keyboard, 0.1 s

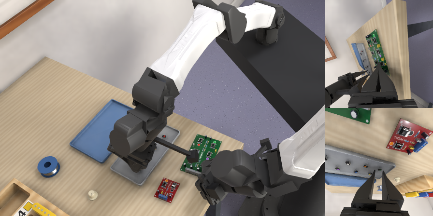R -136 747 458, -52 85 6, -23 -8 -97, 19. L 33 752 461, -65 59 47, 42 80 -43, 0. Camera 771, -7 76 65, 100 10 0

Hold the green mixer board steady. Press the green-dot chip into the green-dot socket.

R> f1 L> f1
